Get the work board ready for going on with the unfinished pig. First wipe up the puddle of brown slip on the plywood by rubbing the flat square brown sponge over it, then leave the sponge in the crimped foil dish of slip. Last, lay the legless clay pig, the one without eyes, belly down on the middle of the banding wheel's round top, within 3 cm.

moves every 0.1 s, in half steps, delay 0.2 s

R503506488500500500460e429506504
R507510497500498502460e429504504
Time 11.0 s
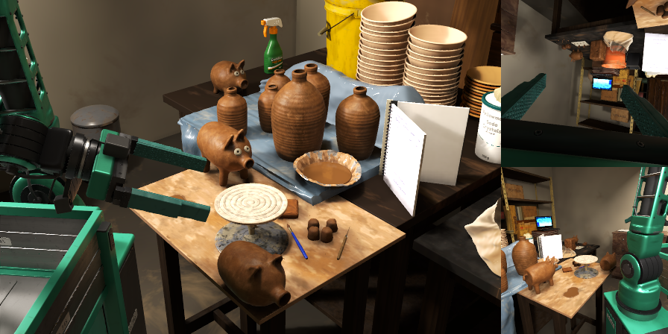C530 R481621442592537512489496599128e385542494

R521520509496492507460e484500509
R540536522492484515500e514498509
R546540533490478516472e499500504
R555546546487474520500
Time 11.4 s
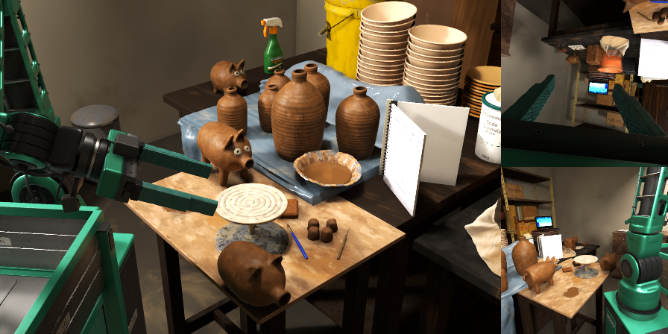C530 R485625446589543516483498599088e386542495

R554548550487474522500
R550546551485474519500
R545544552485474519500
R547546556485472521500
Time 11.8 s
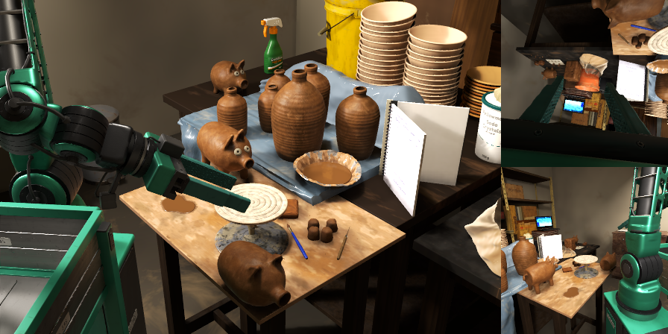C530 R495634458578557527464504593070e394542495

R545544556485472519500
R543546561483472519500
R542546565484472517500
R540542567484472517500
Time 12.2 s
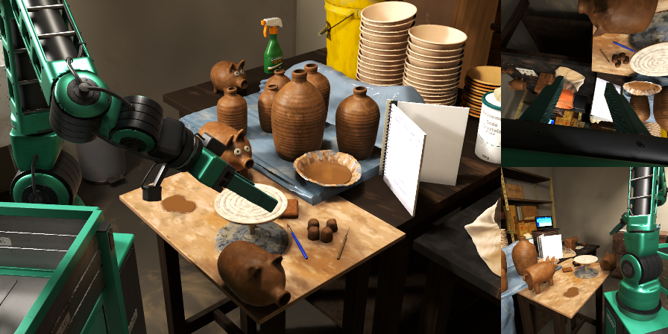C530 R505645472561572534444508583070e404543497

R539544571486470517500
R534542574486472515500
R532542575484472515500
R529538581485470513500
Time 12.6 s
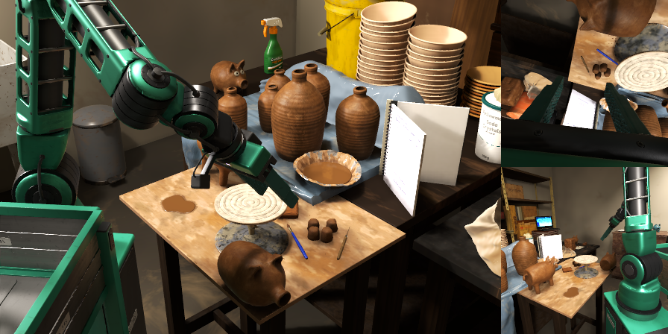C530 R513654487544582536427509568070e414545502

R528538584487470511500
R523536587487470511500
R521534593487470511500
R515532594489472512500
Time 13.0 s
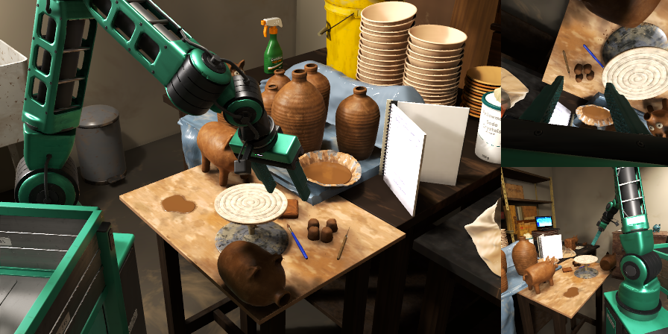C530 R518663506527590535413508548070e423547509

R512530599489470510500
R507526600492470508500e533520561
R503524603492472508500
R497522602492474506500
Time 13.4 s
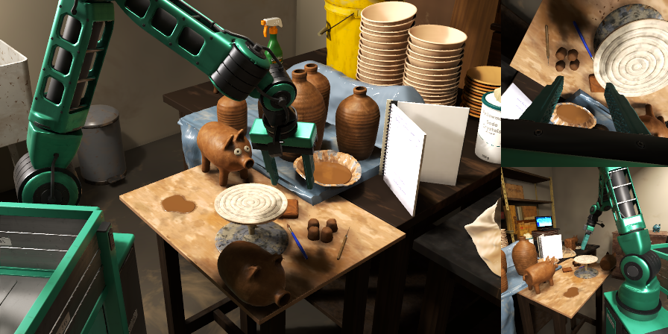C530 R521669528513594532404504527070e431551519

R494516597494474507500
R492510578497478505500
R494506554499486504500
R495502530
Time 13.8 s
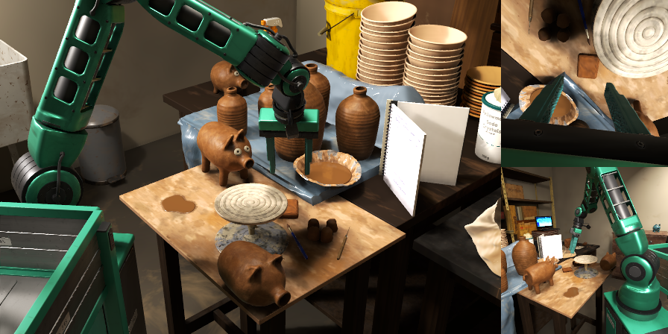C530 R520673548502596528400500509070e435554527

R500502510500498500500
hold
hold
hold
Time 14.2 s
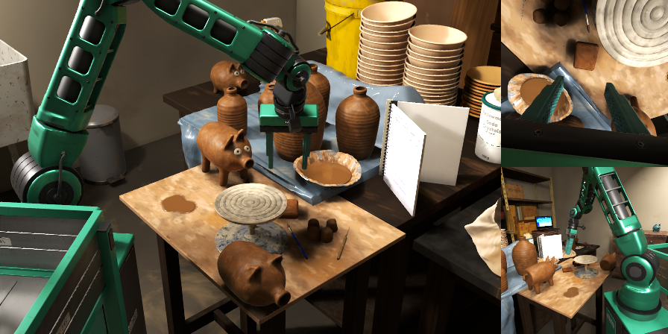C530 R519674553501596528400499506070e435555529

hold
hold
R501496494
hold
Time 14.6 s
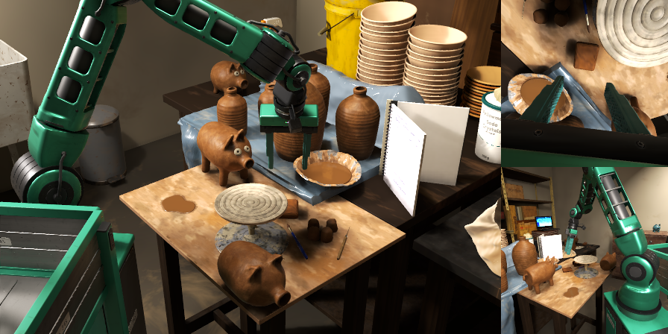C530 R519674553501596528400499506070e435555529

hold
hold
R499518504
R500540510
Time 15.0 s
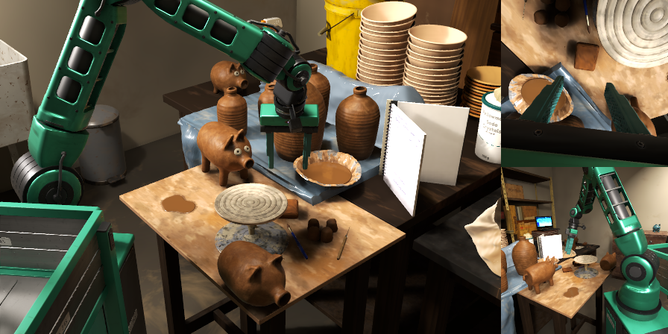C530 R519674552501596528400499506070e435554528

R501566515
R499584514500500498500
R500592510e543540555
R499588506
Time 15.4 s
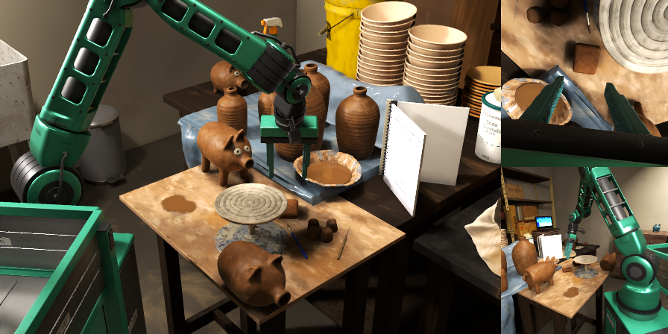C530 R519687555501596528400499506070e441558533

R500574502
R500554500
R500538498
R500526498
